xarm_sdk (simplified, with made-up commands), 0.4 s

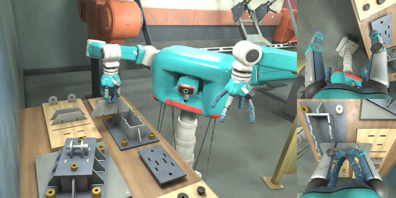R 479 -211 160, 0 0 -100, 21 -98 0, 5, tips 0 -8 121, 9 0 122, 0 11 122, -10 0 122. L 420 287 242, 0 0 -100, 98 -22 0, 126, tips 0 73 123, 73 0 123, 0 -73 123, -73 0 123. Base. Camera 1209 378 616, -79 -43 -43, -51 86 7
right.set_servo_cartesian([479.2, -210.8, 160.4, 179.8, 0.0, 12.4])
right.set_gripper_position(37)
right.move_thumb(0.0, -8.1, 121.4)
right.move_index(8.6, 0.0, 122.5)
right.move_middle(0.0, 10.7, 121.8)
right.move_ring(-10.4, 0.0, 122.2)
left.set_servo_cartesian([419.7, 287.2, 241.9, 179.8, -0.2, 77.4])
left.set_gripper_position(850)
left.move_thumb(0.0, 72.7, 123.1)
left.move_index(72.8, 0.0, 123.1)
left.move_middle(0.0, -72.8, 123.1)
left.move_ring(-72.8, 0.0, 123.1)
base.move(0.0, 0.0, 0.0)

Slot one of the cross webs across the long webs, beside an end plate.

right.set_servo_cartesian([441.0, -129.5, 168.1, 179.9, 0.0, 12.4])
right.set_gripper_position(0)
right.move_thumb(0.0, 10.8, 107.6)
right.move_index(-21.0, 0.0, 96.9)
right.move_middle(0.0, -18.0, 98.9)
right.move_ring(20.7, 0.0, 97.1)
left.set_servo_cartesian([419.4, 287.4, 242.0, 179.7, -0.2, 77.5])
base.move(0.2, 0.0, 0.0)
